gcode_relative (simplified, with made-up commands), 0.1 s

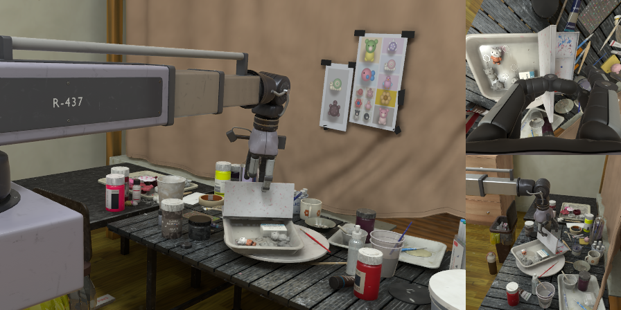R 791 138 145, 5 13 -99, 70 71 12, 30, tips 18 28 101, 18 74 146, -18 61 149, -18 -4 144. Camera -127 -582 455, 74 65 -20, 67 -74 5

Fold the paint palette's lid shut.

G91 G1 X0.3 Y0.2 Z-0.5 A0.0 B0.0 C0.0 S29.9
M100 (middle) 0.0 2.4 -0.1
